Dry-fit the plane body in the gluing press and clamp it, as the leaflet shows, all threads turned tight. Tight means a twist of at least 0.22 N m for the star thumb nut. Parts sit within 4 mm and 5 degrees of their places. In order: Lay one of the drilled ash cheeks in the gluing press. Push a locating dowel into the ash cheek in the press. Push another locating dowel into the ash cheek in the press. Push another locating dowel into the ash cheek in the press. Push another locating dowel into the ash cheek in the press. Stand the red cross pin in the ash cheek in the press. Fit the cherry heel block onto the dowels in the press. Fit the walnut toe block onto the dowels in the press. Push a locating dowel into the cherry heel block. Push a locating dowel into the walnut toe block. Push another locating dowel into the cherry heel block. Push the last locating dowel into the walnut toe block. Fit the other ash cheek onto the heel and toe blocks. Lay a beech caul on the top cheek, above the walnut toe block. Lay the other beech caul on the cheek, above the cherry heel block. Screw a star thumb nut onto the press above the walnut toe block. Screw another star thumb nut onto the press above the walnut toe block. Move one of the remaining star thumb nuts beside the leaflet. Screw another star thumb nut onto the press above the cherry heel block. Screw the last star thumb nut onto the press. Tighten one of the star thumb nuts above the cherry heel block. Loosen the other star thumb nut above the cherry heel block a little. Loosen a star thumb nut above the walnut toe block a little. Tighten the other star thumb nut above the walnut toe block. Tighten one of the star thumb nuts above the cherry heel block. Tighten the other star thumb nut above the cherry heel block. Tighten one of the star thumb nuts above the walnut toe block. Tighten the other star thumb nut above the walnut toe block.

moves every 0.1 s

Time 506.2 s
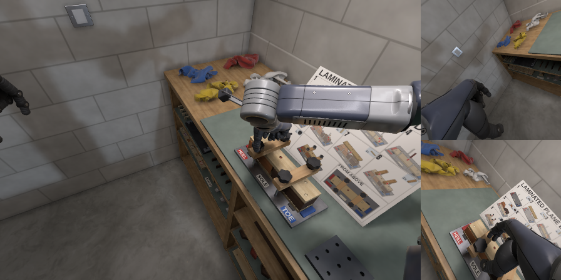C546 R537606349500600499557501582048t515515624i523578625m507578625r490541565l478540558e594539299 L403563322500600500500500400044t515494624i515413625m506456574r490460566l479461559e371555239 E500546

R514499472500454500500l501499501e559533454
R515500470500454500500l501499501e551525445
R515501470500455500500e543516439
R514502472500457500500e533515441
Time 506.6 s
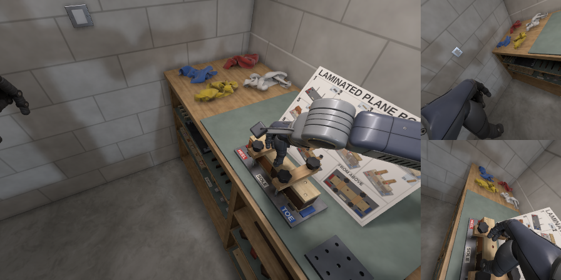C546 R543606337500600500491500600048t515515624i523578625m507578625r490541566l479539559e616550277 L403563322500600500500500400044t515494624i515413625m506456574r490460566l479461559e371555239 E500546

R512503475500461500500e523515449
R510503479500466500500
R509504483500470500500
R506503489500476500500
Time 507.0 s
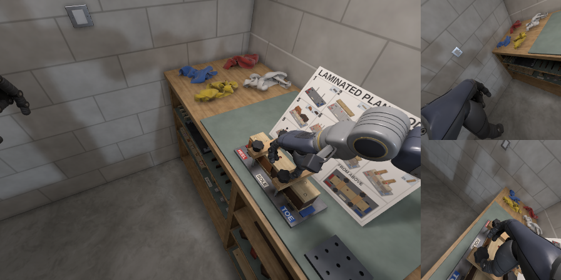C546 R547607329500600500443500582048t515515624i523578625m507578625r490541566l479539560e624557258 L403563322500600500500500400044t515494624i515413625m506456574r490460566l479461559e371555239 E500546

R504502493500482500500
R502501496500489500500
hold
hold
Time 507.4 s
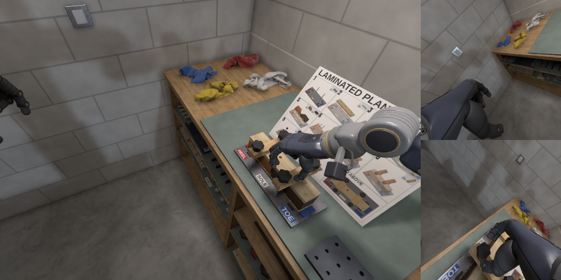C546 R548608327500600501429499570048t515515624i523578625m507578625r490541566l479539560e624561256 L403563322500600500500500400044t515494624i515413625m506456574r490460566l479461559e371555239 E500546

hold
hold
R500500499
R500501499
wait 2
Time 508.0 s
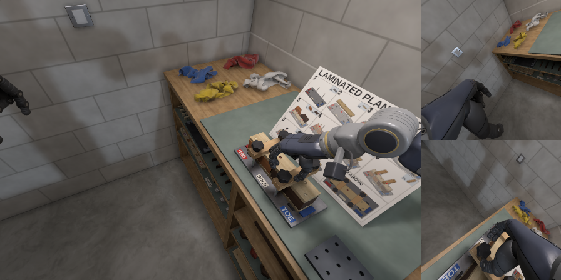C546 R548608327500600501429500571048t515515624i523578625m507578625r490541566l479539560e624561256 L403563322500600500500500400044t515494624i515413625m506456574r490460566l479461559e371555239 E500546

R500503499t500503500i500498500m500498500
R500507498499500500500t500505500i500495500m500495500e500500501
R500509498e500501501
R501509498t500504500i500495500m500495500e499503501
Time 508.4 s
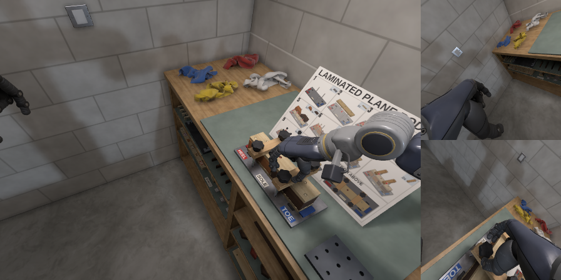C546 R548611327500600500429500571040t515519624i523574625m507574625r490541566l479539560e624561256 L403563322500600500500500400044t515494624i515413625m506456574r490460566l479461559e371555239 E500546

Rt500504500i500496500m500496500e501503498
Rt500504500i500495500m500496500
R500500499t500504500i500495500m500496500
R500500499500502500500t501500500i500495500m500496500
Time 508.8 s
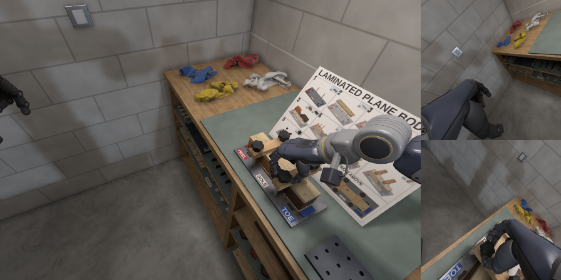C546 R548612327500600500429500571032t515523625i523569625m507570625r490541566l479539560e624562256 L403563322500600500500500400044t515494624i515413625m506456574r490460566l479461559e371555239 E500546

R500500499500510500500t501508498i500497499m500497499
R500500499500518500500t502525493i499490497m499490497r500500498l500501498
R501500498500524500500t505540484i498483494m499483493r500500497l500500497
R501500499500527500500t507543481i497480493m499480491l501500497
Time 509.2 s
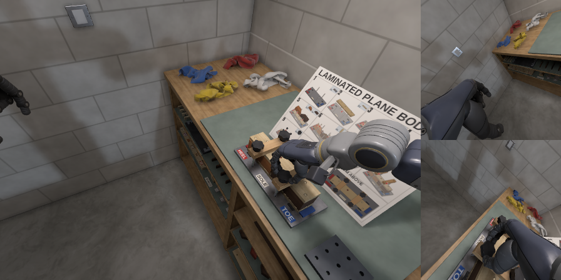C546 R548613326500600500448500585028t513525624i524567625m506569625r491541564l479539558e624559256 L403563322500600500500500400044t515494624i515413625m506456574r490460566l479461559e371555239 E500546

R500500499500528500500t508543480i497479492m499478490r499500497l501500498e497489514
R500500499500528500500r499500497l501501498
R500500500500528500500l500500498
R500499500500529500500r500500497l500500498
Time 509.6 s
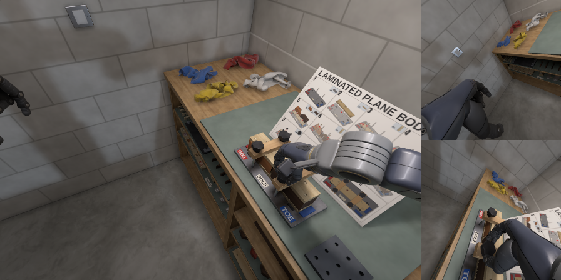C546 R548613326500600500486500599027t512526624i524566625m507569625r490540561l479540555e622557264 L403563322500600500500500400044t515494624i515413625m506456574r490460566l479461559e371556239 E500546

R500499500500529500500e487495534
R500499499500528500500t510542480r500501497l500501498
R501499499500528500500
R501499499500529500500t513542480i497480493m498476489r500501498l500501498e480498535
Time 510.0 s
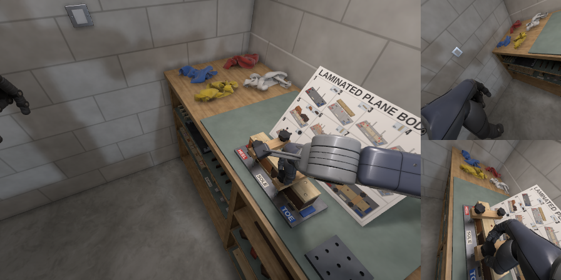C546 R548612326500600500528500596027t509526624i524565625m508570625r490541558l478540552e616556278 L403563322500600500500500400044t515494624i515413625m506456574r490460566l479461559e371555239 E500546

R501499499500529500500
R501499499499529500500t516542480r500501499l500501499e477491531
R501499498499529500500e474480528
R501499498500528499500t518543479m496475489r500502499e475475524
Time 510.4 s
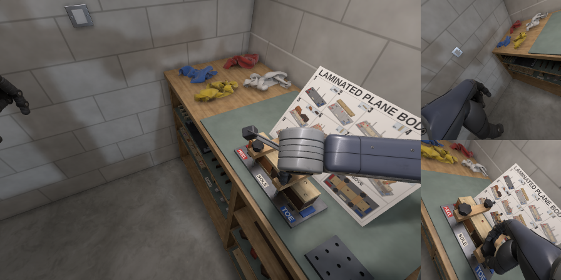C546 R548613326500600500565501576026t507526623i525564625m509570625r490542556l478542551e607551291 L403563322500600500500500400044t515494624i515413625m506456574r490460566l479461559e371555239 E500546

R500499498500528500500e474476520
R500499499500528500500t520542479e475477517
R500499499500522500500e481484512
R500499499500514500500t522542479i495480492e488490507
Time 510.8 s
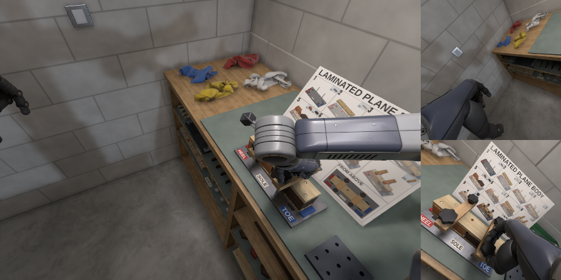C546 R548613326500600500586500550024t506527623i525565625m508568625r490543556l478542551e597542298 L403563322500600500500500400044t515494624i515413625m506456574r490460566l479461559e371555239 E500546

R500499499499511501500e492492504
R500499499499511501500e493492503
R500499499500511500500e491493504
R500499499500510500500
